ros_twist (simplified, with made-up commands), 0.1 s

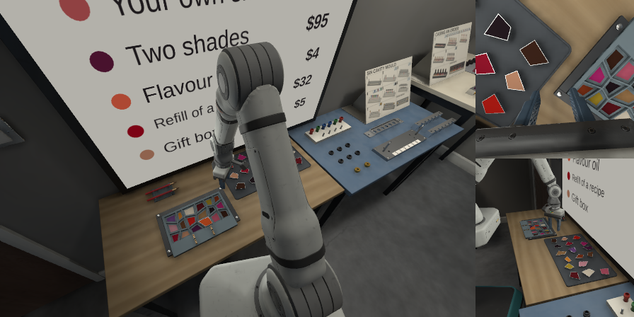R 511 103 64, -1 0 -100, -88 48 1, 45. Base. Camera 2 136 774, 66 -11 -74, -17 -99 0

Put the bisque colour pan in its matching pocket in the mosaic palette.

twist: {linear: {x: 0.155, y: -0.110, z: -0.027}, angular: {x: 0.01, y: 0.00, z: 0.32}}
gripper: {position: 0.045}
cmd_vel: {linear: {x: 0.000, y: 0.000}, angular: {z: 0.00}}
